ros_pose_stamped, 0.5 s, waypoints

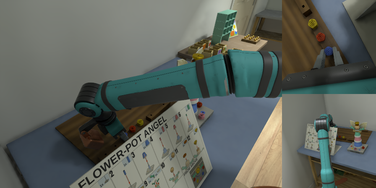R 700 330 54, -8 -40 -91, -98 20 0, 24. Base. Camera 309 607 586, 59 -56 -58, -68 -73 1
pose: {position: {x: 0.6999, y: 0.3303, z: 0.0537}, orientation: {x: 0.619, y: -0.758, z: 0.131, w: 0.162}}
gripper: {position: 0.0243}
base: {forward: 0.0000, left: 0.0000, turn_left: 0.000}

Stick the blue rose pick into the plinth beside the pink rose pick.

pose: {position: {x: 0.6498, y: 0.2288, z: 0.2220}, orientation: {x: 0.740, y: -0.640, z: 0.155, w: 0.137}}
gripper: {position: 0.0185}
base: {forward: 0.0002, left: 0.0000, turn_left: 0.000}
